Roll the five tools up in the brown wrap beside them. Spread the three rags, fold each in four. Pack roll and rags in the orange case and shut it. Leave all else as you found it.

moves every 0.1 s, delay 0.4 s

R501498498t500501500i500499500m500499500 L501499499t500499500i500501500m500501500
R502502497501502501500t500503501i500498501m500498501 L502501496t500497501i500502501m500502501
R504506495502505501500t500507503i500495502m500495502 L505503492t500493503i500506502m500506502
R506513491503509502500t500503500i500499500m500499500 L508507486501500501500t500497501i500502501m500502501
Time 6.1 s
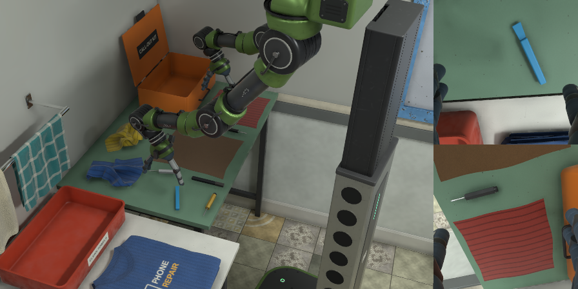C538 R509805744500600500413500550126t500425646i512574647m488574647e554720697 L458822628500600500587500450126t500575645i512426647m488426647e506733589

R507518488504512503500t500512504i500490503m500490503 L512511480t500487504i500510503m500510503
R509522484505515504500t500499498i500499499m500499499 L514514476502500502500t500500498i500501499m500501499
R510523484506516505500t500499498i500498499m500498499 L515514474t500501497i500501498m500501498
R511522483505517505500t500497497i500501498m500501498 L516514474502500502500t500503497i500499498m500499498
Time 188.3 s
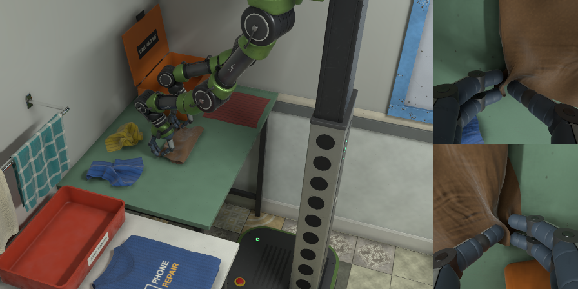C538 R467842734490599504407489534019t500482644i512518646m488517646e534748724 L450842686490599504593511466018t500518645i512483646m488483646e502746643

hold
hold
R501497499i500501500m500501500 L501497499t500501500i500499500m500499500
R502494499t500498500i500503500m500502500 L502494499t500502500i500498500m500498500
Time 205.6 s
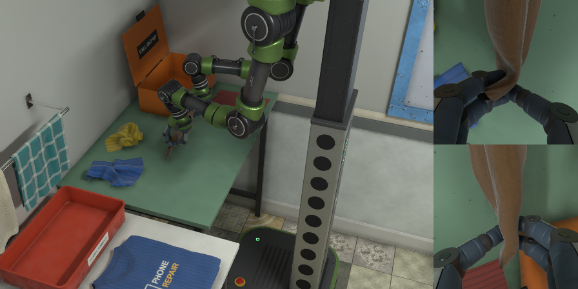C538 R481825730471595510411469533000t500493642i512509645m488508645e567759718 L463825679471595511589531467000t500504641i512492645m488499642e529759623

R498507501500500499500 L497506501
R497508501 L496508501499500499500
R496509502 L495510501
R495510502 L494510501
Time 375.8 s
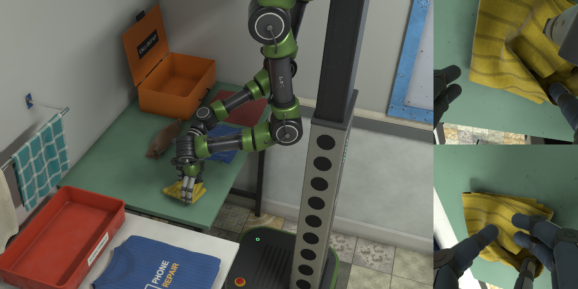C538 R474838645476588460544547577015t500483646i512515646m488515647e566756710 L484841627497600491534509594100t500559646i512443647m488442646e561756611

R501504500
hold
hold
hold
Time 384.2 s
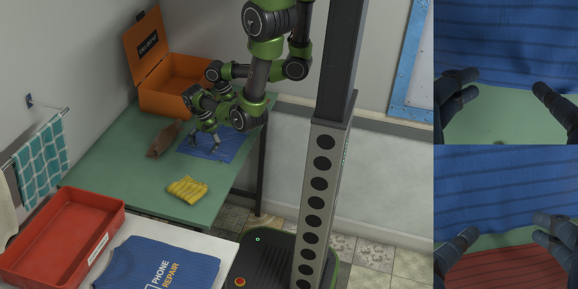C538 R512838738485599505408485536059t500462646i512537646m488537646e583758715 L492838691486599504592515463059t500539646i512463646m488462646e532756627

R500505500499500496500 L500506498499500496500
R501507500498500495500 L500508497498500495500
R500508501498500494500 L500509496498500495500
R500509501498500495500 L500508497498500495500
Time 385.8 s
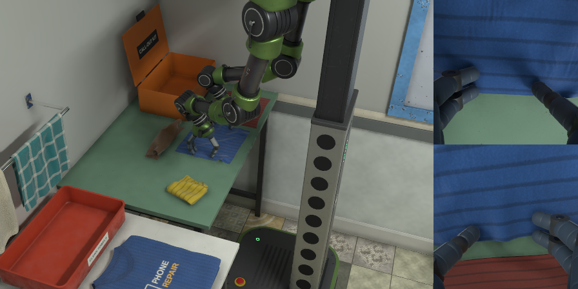C538 R512845739499600501407499536059t500462645i512537646m488537646e572757719 L492845689498600500593502463059t500538645i512463646m488462646e525754633

Rt500510499i500493499m500493499 Lt500490499i500507499m500507499
R501504499500501501500t500520496i500485498m500485498 Lt500480496i500515498m500515498
Rt500528492i500479495m500479495 Lt500472492i500521495m500521495
Rt500524493i500481496m500481496 Lt500476493i500519496m500519496
Rt500512497i500487498 Lt500488497m500512498
Rt500481507i500514505m500515505 Lt500519507i500487504m500486505
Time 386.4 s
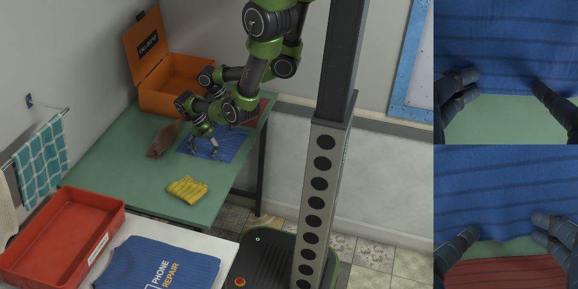C538 R512845739499600501407499536055t500463645i512535647m488535646e572757719 L492845689499600500593501463055t500537645i512465646m488465646e525754634

R502499499i500521506m500521506 Lm500483505
Ri500524505m500523505 Li500485504m500481504
R500501500t500488502i500517502m500517502 L501501499t500512502i500493501m500487501
R500502500t500491502i500512501 Lt500510502i500498500m500491501
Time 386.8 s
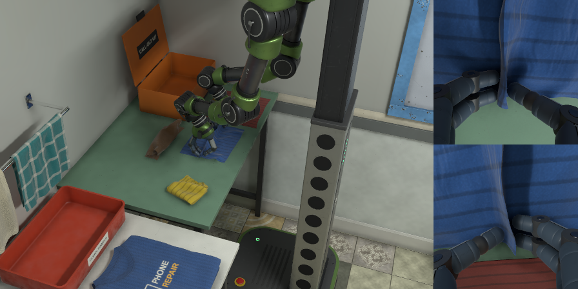C538 R512846739499600501407498537006t500491638i512514642m488514642e572758719 L492846689498600500593502463006t500509638i512486642m488486642e525754633

Rt500492501i500507500 Lt500509502
Ri500502500m500502500 Lt500508502m500498501
Ri500499500m500499500 Lm500501500
Ri500497500m500497500 Lm500502500
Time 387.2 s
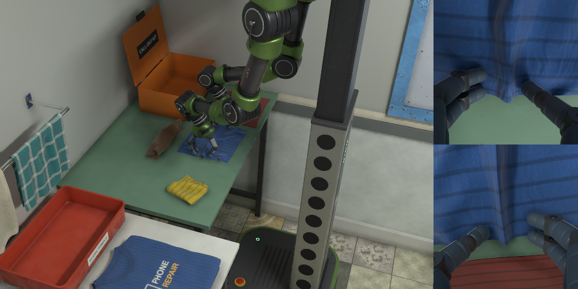C538 R512845738498600501407498537045t500472645i512534647m488534647e573757719 L492845689498600501593502463041t500527644i512470647m488468647e525754633

Ri500495500m500495500 Lm500503499
Rt500498501i500494499m500494499 Lm500505499
Ri500493499m500493499
Ri500494499m500494499 Lt500504501m500503500
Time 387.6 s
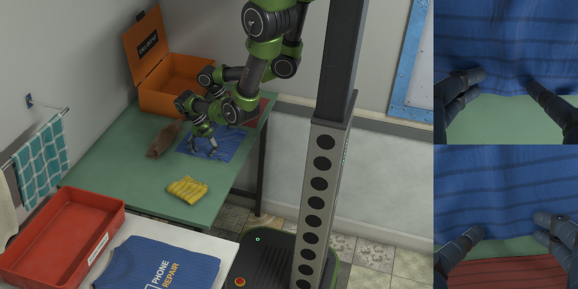C538 R512845739498600501407498537055t500467645i512539648m488539648e572757719 L492844690498600500593502463048t500532646i512470647m488464647e525754633

Rt500498501
Rt500499501
Lt500498500i500503500m500504500
R502504499 L502504498t500493498i500505499m500505499
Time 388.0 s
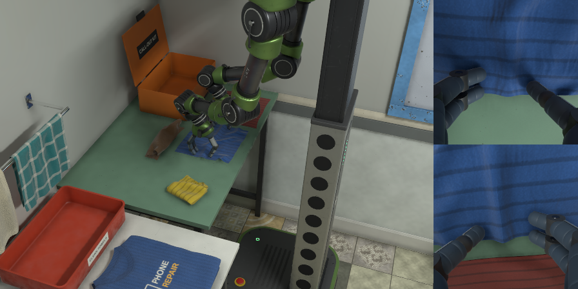C538 R512845739499600500407499537048t500467645i512532647m488533647e572757719 L492844690498600500593502463046t500533646i512470647m488469647e525754633

R502505499501500502500 L503506498t500496500i500504500m500504500
R502506499 Lt500496500i500505500m500505500
R501507499 L501506499t500502501
R501507500t500498501 Li500504500m500505500
R501507500500500501500 Li500504500m500505500
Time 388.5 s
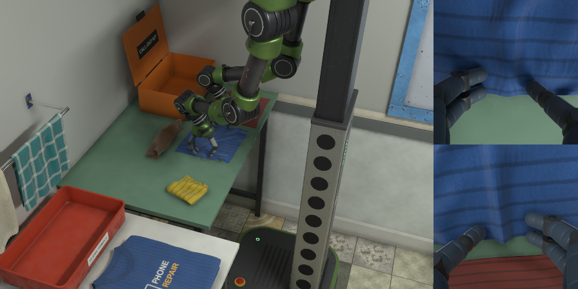C538 R512845739499600500407499537045t500468646i512530646m488530646e572757719 L492845689498600500593502463041t500531645i512472646m488472647e525754633

Li500504500
Lt500501501i500500501m500500501
Lt500489498i500507498m500507498
Lt500479494i500514495m500515495
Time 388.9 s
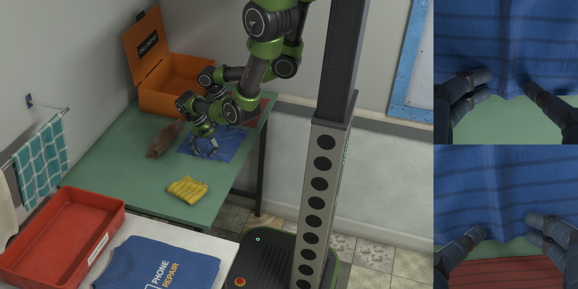C538 R512845738499600501407498537044t500469645i512530646m488530646e572757719 L493845689498600500593502463035t500529645i512477646m488477646e525754634

Rt500497502 Lt500474491i500519493m500519493
Rm500500501 Lt500481492i500516494m500516494
Lt500489496i500511497m500510497
Lt500496500i500505500m500505500
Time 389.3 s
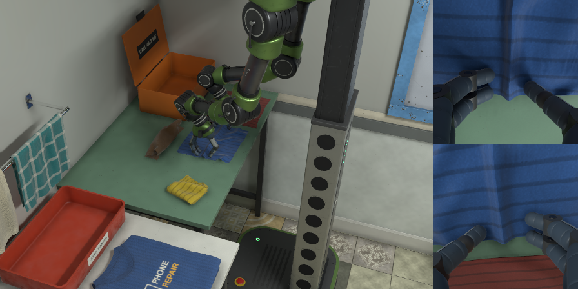C538 R512845738499600500407499537044t500469645i512530646m488530646e572757719 L492845689498600500593502463031t500528644i512480646m488480646e525754634

Lt500501503i500501502m500501502
Lt500503503i500499502m500499502
Rm500501500 Lt500504503i500498502m500499502
Lt500504503m500498502
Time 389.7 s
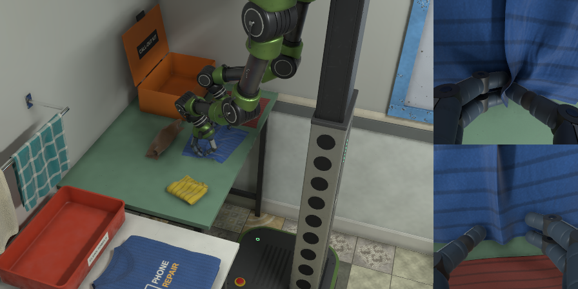C538 R512845738499600500407499537044t500469646i512530646m488529647e572757719 L492846689498600501593502463000t500508638i512495641m488495641e525754633

Lt500505503i500497502m500497502
Lt500506503i500497502
Li500497502m500497502
Lt500506503i500497502m500497502
Rt500497501 Lt500506503m500497502
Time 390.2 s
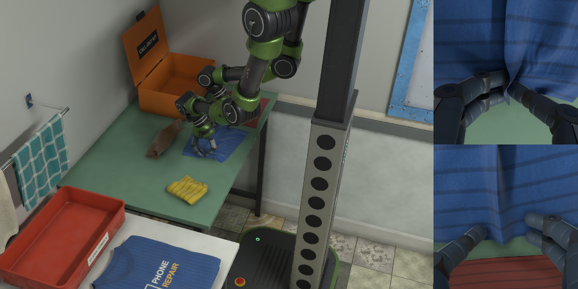C538 R512845738499600500407499537044t500469646i512530646m488530647e572757719 L492845689498600501593502463000t500510642i512494644m488495644e525754633

Li500497502
Lm500497502
Rm500501500
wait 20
Rm500502501
Rt500496501
hold
hold
hold
hold
Rt500497502
hold
Li500496502m500496502
Lt500504503i500494502m500494502
Lt500503503i500493502m500493502
Lt500504503i500493502m500492502
Li500493502m500493502
Rt500496501m500501500 Lt500506503i500493502m500493502
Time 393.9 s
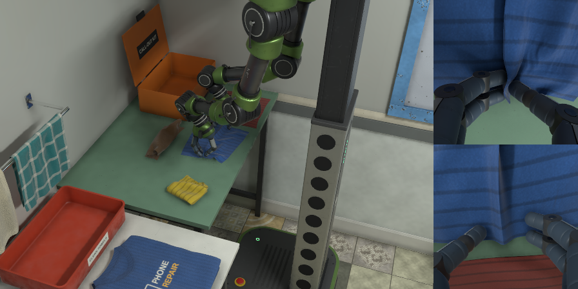C538 R512845738499600500407499537044t500469646i512530646m488530647e572757719 L492845689498600501593502463002t500512643i512493645m488493645e525754633

Lt500507503m500493502
Lt500508503i500494501
Lt500508503i500494501
Lt500509503
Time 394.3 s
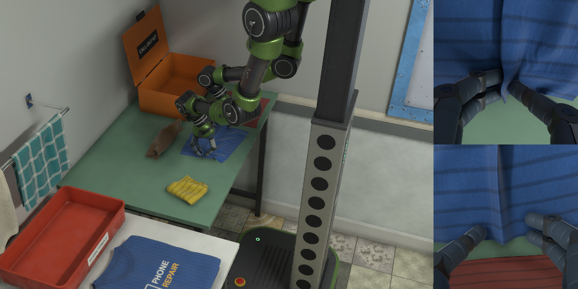C538 R512845738499600500407499537044t500469646i512530646m488530647e572757719 L492845689498600501593502463006t500511644i512488646m488488646e525754633

hold
Lt500510503i500498501
Lt500510504
Lt500510504
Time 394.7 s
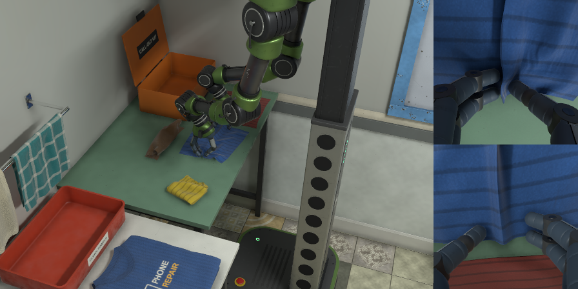C538 R512845738499600500407499537044t500469645i512530646m488530647e572757719 L492845689498600501593503463010t500512644i512484646m488486646e525754633

Lt500501501i500501500m500501500
Lt500496499i500504499m500505499
Lt500495498i500506498m500506498
Li500504499
Lt500499500m500502500
Lt500502501i500499501m500499501
Lt500503502i500498501
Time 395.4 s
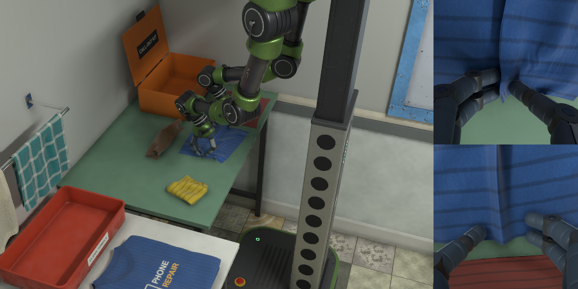C538 R512845738499600500407499537044t500469645i512530646m488530647e572757719 L492845689498600501593502463007t500511644i512486646m488487646e525754633

Lm500498501
Lt500504502i500497501
hold
Lm500498501
hold
hold
Lm500497501
Lt500505502
hold
hold
Rt500496502
Lt500504502
Lm500498501
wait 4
Rt500496501
hold
hold
hold
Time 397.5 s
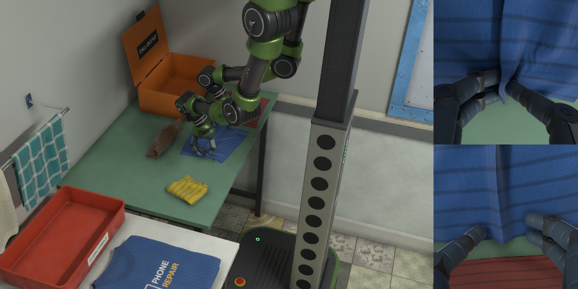C538 R512845738499600500407499537044t500469645i512530646m488530646e572757719 L492845689498600501593503463003t500508643i512488645m488489645e525754633

hold
hold
Rm500501500
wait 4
Lt500502501i500499501m500500501
Lt500496499i500504499m500504499
Lt500489495i500509497m500510497
Lt500486493i500511495m500512495
Lt500489495i500509497m500510497
Rt500497501 Lt500492496i500507498m500508497
Lt500493497i500505498m500507498
Lt500494498i500505499m500506499
Lt500495498i500504499m500505499
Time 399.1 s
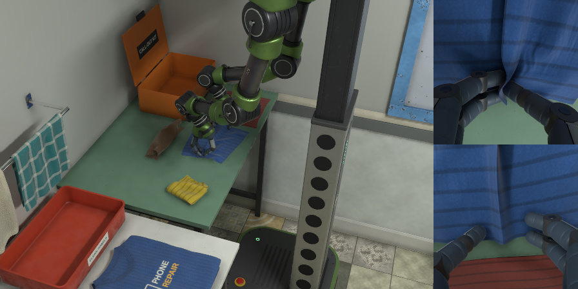C538 R512845739499600500407499537044t500469645i512530646m488530646e572757719 L492846689497600501593503463000t500505641i512492643m488492644e525754633

Li500503499
Lt500496499i500503499m500504499
Lt500497500i500502500m500503500
Lt500498500i500501500
Rt500497502 Lm500502500
Lt500499500
Lt500501501i500499501m500500501
Lt500502501
Lt500503502i500498501m500499501
Lt500503502
Rm500500501 Lt500504502i500497501m500498501
hold
Rm500499500
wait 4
Rt500497501 Lt500503502
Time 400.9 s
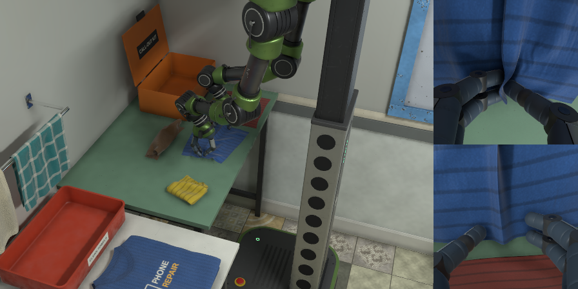C538 R512845738499600500407499537044t500469646i512530646m488530647e572757719 L492845689497600501593503463000t500506643i512490645m488491645e526754633

hold
hold
hold
Lt500504502
hold
Lm500498501
hold
Li500497501
hold
hold
Li500498501
Li500499501
Rt500497501m500501500 Lm500499501
hold
hold
hold
Li500498501
Lm500498501
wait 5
Lt500502501i500500501m500500501
Lt500494497i500506498m500506498
Lt500486492i500513495m500513495
Lt500481489i500516493m500517492
Lm500516493
hold
hold
hold
hold
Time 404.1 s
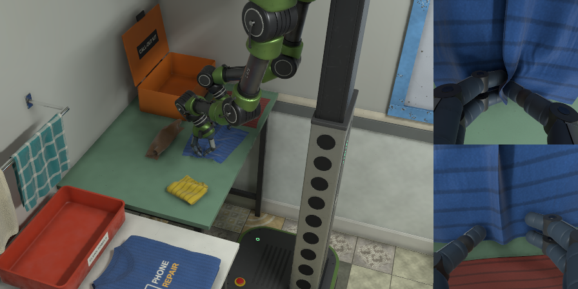C538 R512845738499600500407499537044t500469645i512530646m488530647e572757719 L492845689497600501593503463000t500505642i512492644m488493644e525754633

hold
Rm500500501
hold
hold
hold
hold
hold
hold
Rm500501500
Rt500498502
hold
hold
hold
hold
hold
Rt500497501
hold
hold
hold
hold
hold
hold
hold
hold
hold
hold
hold
hold
Rt500497501
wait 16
R502505499t500494501i500503500m500504500
R502504499t500499501i500500501m500501500
Rt500506499i500495499m500494499
Rt500514497i500488498m500487498
Rt500521494i500483496m500483496
Rt500521493i500484496m500483496
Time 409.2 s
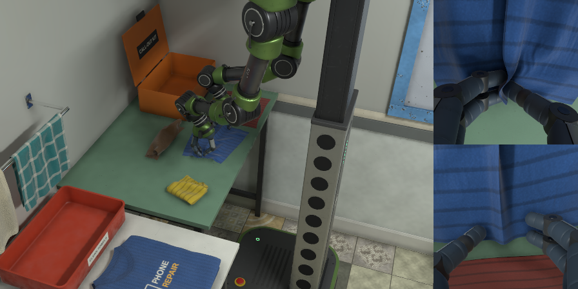C538 R512845738499600500407499537045t500469645i512531646m488531647e572757719 L492845689497600501593503463000t500505642i512493644m488493644e525754633

Rt500517494i500485496m500485496
Rt500507499i500492499m500492499
Rt500499503i500499501m500499501
Rt500496504i500502502m500501502
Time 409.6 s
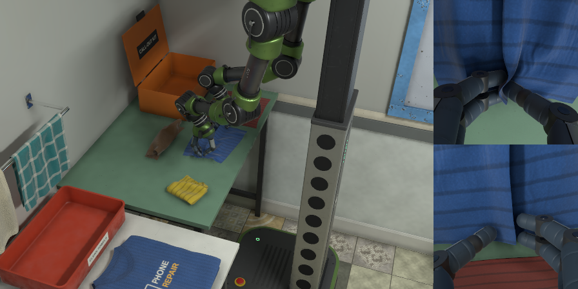C538 R512845738498600501407498537010t500488640i512515643m488515643e573758718 L492845689497600501593503463000t500505642i512493644m488493644e526754633

Rt500496503i500502502m500502502
Rt500494503i500504502m500505502
R501502500t500495503i500504502m500504502
Rt500502500i500498500m500498500
